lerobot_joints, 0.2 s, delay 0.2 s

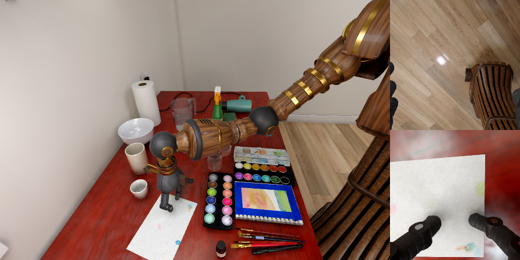R joints 43 20 55 -161 98 -42, 670 -413 772, 5 7 -100, -85 -52 -8, 30, tips 0 -25 145, 23 100 131, 0 23 146, -23 100 131. L joints -10 141 121 -47 57 -68, 435 369 1070, 0 0 -100, 0 -100 0, 126, tips 0 76 145, 23 -74 147, 0 -74 147, -23 -74 147. Torso joints 689. Camera 806 -41 1338, -45 -68 -58, -81 58 -6
{"right_j1.pos": 43.2, "right_j2.pos": 19.5, "right_j3.pos": 55.2, "right_j4.pos": -161.0, "right_j5.pos": 97.7, "right_j6.pos": -42.0, "right_grip.pos": 24, "right_thumb_x.pos": 0.0, "right_thumb_y.pos": -24.8, "right_thumb_z.pos": 144.8, "right_index_x.pos": 23.0, "right_index_y.pos": 100.2, "right_index_z.pos": 131.3, "right_middle_x.pos": 0.0, "right_middle_y.pos": 23.0, "right_middle_z.pos": 146.2, "right_ring_x.pos": -23.0, "right_ring_y.pos": 100.3, "right_ring_z.pos": 131.3, "left_j1.pos": -10.2, "left_j2.pos": 141.1, "left_j3.pos": 120.5, "left_j4.pos": -47.2, "left_j5.pos": 57.2, "left_j6.pos": -67.8, "left_grip.pos": 100, "left_thumb_x.pos": 0.0, "left_thumb_y.pos": 75.8, "left_thumb_z.pos": 144.9, "left_index_x.pos": 23.0, "left_index_y.pos": -74.1, "left_index_z.pos": 146.5, "left_middle_x.pos": 0.0, "left_middle_y.pos": -74.1, "left_middle_z.pos": 146.5, "left_ring_x.pos": -23.0, "left_ring_y.pos": -74.1, "left_ring_z.pos": 146.5, "t1.pos": 688.6}

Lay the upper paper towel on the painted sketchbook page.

{"right_j1.pos": 43.2, "right_j2.pos": 19.3, "right_j3.pos": 53.9, "right_j4.pos": -161.2, "right_j5.pos": 96.4, "right_j6.pos": -42.3, "right_grip.pos": 24, "right_thumb_x.pos": 0.0, "right_thumb_y.pos": -24.9, "right_thumb_z.pos": 144.8, "right_index_x.pos": 23.0, "right_index_y.pos": 103.4, "right_index_z.pos": 128.2, "right_middle_x.pos": 0.0, "right_middle_y.pos": 23.2, "right_middle_z.pos": 146.2, "right_ring_x.pos": -23.0, "right_ring_y.pos": 103.4, "right_ring_z.pos": 128.2, "left_j1.pos": -10.4, "left_j2.pos": 141.5, "left_j3.pos": 120.3, "left_j4.pos": -46.8, "left_j5.pos": 57.0, "left_j6.pos": -68.0, "left_grip.pos": 100, "left_thumb_x.pos": 0.0, "left_thumb_y.pos": 75.8, "left_thumb_z.pos": 144.9, "left_index_x.pos": 23.0, "left_index_y.pos": -74.1, "left_index_z.pos": 146.5, "left_middle_x.pos": 0.0, "left_middle_y.pos": -74.1, "left_middle_z.pos": 146.5, "left_ring_x.pos": -23.0, "left_ring_y.pos": -74.1, "left_ring_z.pos": 146.5, "t1.pos": 688.5}
